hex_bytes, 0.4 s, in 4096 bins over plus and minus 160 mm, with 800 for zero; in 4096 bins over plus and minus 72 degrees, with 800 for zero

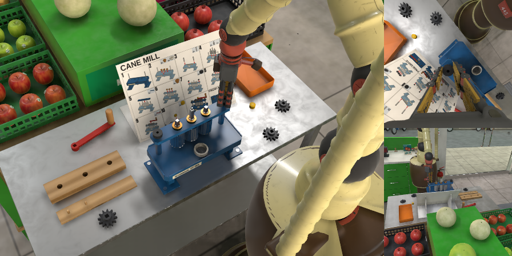R 139 999 877, 0 100 0, -15 0 -99, 29. Base. Camera 1233, 3 80 60, 100 -3 0

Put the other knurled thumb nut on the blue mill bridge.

8027FD874800800800FF4800800800
